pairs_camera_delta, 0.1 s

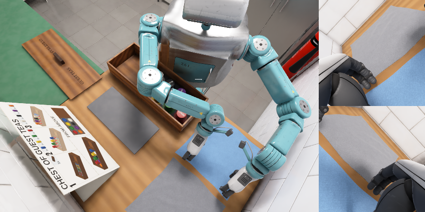R 145 201 801, -4 44 90, -62 69 -37, 51, tips 15 14 124, 21 80 125, 4 80 125. L 284 320 747, -5 45 89, 67 -65 36, 50, tips 15 -14 124, 21 -79 125, 4 -79 125. Base. Camera 844, 3 -43 -90

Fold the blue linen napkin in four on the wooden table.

R: position x=-2 y=+7 z=+15 rotation rx=-0.1 ry=+0.1 rz=+0.3 grip=+1 thumb thumb_x=+0 thumb_y=+0 thumb_z=+0 index index_x=+0 index_y=+0 index_z=+0 middle middle_x=+0 middle_y=+0 middle_z=+0 | L: position x=-1 y=+8 z=+16 rotation rx=-0.1 ry=+0.0 rz=+0.0 grip=-1 thumb thumb_x=+0 thumb_y=+1 thumb_z=+0 index index_x=+0 index_y=+1 index_z=+0 middle middle_x=+0 middle_y=+0 middle_z=+0 | base forward=+0 left=+0 turn_left=+0.0
